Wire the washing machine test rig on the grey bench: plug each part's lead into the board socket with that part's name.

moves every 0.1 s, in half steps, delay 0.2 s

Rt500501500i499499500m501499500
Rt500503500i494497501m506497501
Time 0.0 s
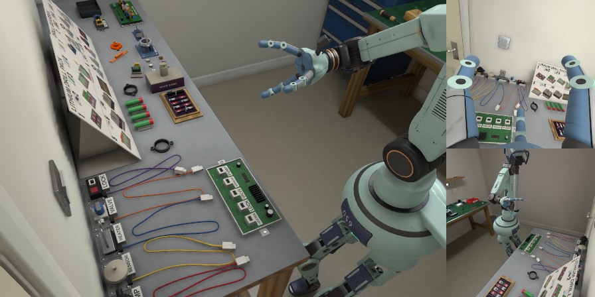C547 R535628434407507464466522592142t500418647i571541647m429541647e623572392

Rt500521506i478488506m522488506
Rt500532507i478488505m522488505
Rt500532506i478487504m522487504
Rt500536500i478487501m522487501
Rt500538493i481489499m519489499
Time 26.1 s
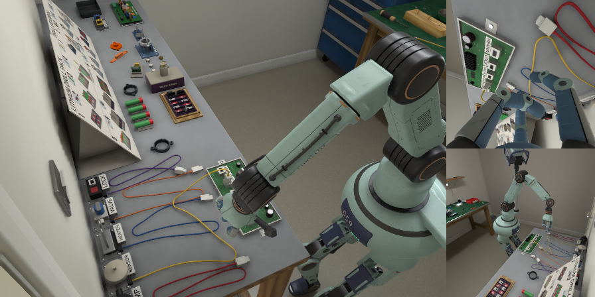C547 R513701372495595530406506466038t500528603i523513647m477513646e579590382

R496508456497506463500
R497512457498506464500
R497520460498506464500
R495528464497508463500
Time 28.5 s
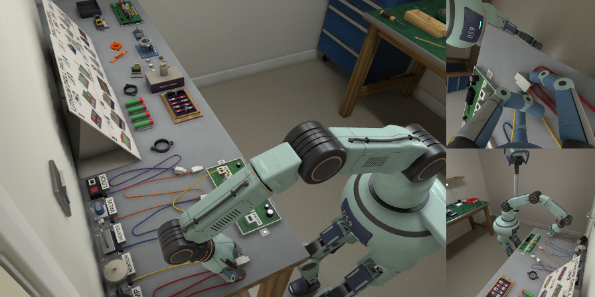C547 R519721357562575522429566476038t500528603i523513647m477513646e551630372

Ri489494500m510495501
hold
Rm510495500
Ri494496499m509496499
Ri490495497m514494496
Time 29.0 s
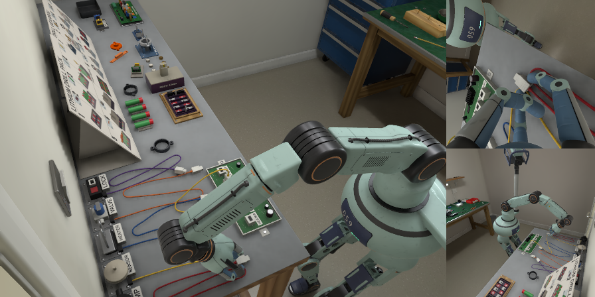C547 R519721357562575522429566475029t500528603i517510648m482509648e551630372

Rm515495495
Ri489496496
Ri488497495m512497496
Ri487497495m511498496
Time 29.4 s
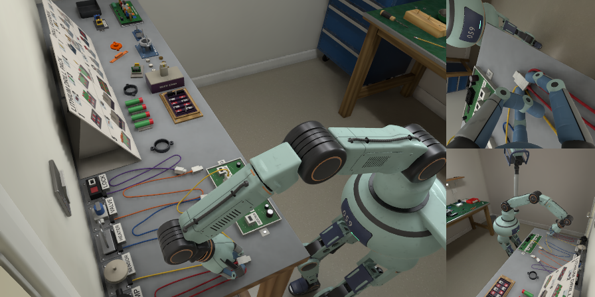C547 R519721357562576522429566475026t500528603i518507649m486506649e551630372

hold
hold
R501486501499498508500
R501468501499498517500
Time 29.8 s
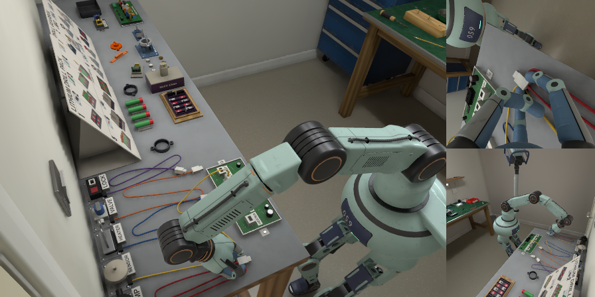C547 R519721357562575522429566475026t500528603i518507649m485506649e551630372

R503448500500498524500
R504438502500496530500
R504434507498496534500
R502434517498496537500
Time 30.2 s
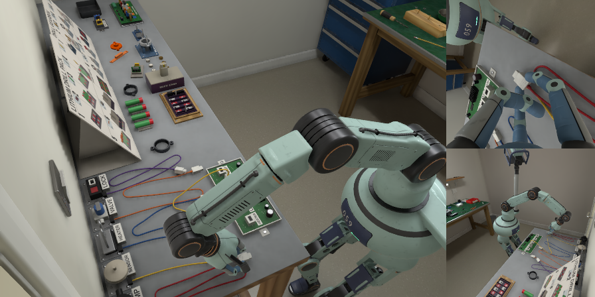C547 R519713357551583522421555474026t500528603i518507649m485506649e559614373

R501440531498496537500
R500452543499496535500
R498466555499496535500
R496478562499496535500
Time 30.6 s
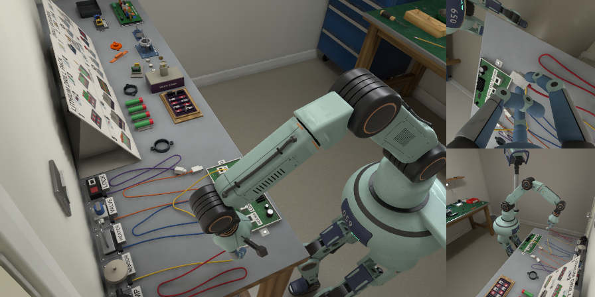C547 R518701362525594522410531471026t500528603i518507649m485506649e574595380

R494488569501496537500
R494496572501496537500
R494500572499496535500
R496500571499496535500
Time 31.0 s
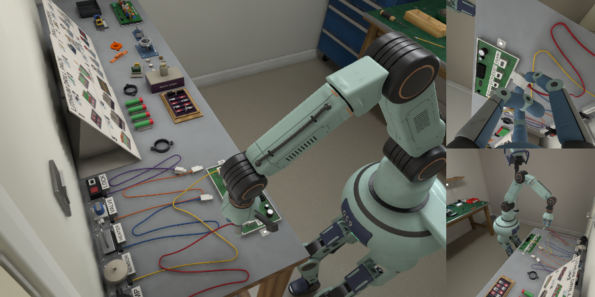C547 R517697376498598522406506467026t500528603i518507649m485506649e586584388

R495500573498496537500
R495500576495494537500
R494500580491494535500
R493500583489494533500
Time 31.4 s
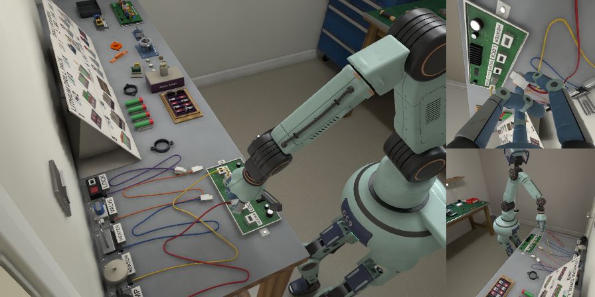C547 R515697391472594519409480465026t500528603i518507649m485506649e597578395

R493500586487494533500
R493500589485494532500
R489500590484492530500
R489500590483492529500
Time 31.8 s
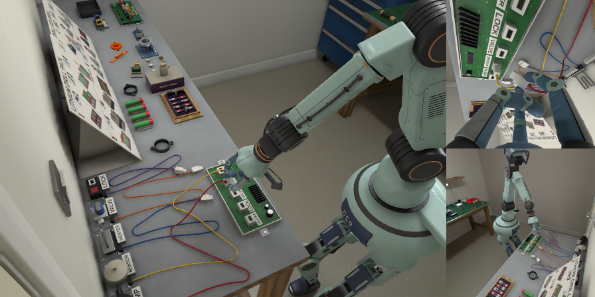C547 R513697409449586508418455464026t500528603i518507649m485506649e601576401

R490512589479488524500
R490526586476486521500
R492542566475484517500
R494552545475482511500
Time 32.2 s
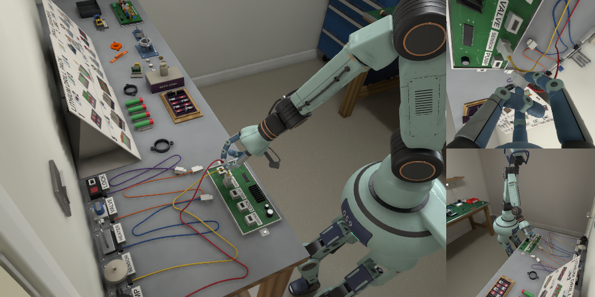C547 R511699428434574491431435467026t500528603i518507649m485506649e592580412

R496548522477484507500
R500536506484490503500
R501520499491494502500
hold
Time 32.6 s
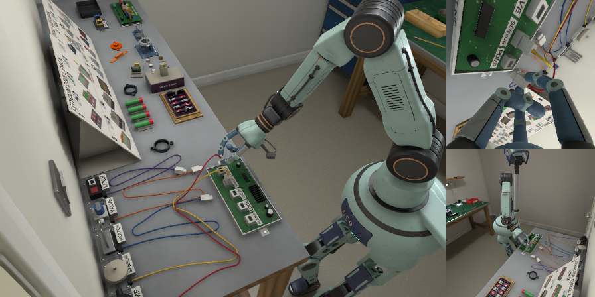C547 R510709436431566471440425472026t500528603i518507649m485506649e580590426

hold
hold
R496502498497500505500
R493502495494500511500
